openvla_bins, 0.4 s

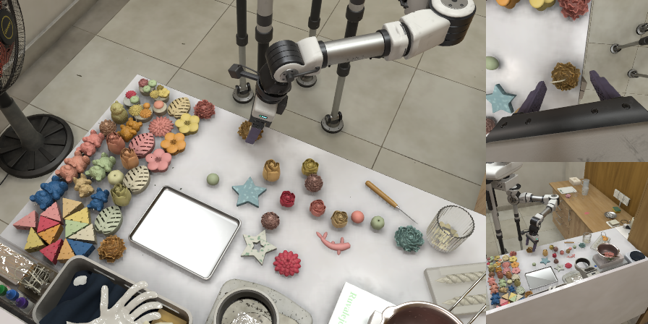R 27 -92 1113, -25 47 85, 18 -84 52, 84. Camera 1681, -2 -53 -85

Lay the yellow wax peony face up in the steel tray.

126 131 134 127 100 83 183
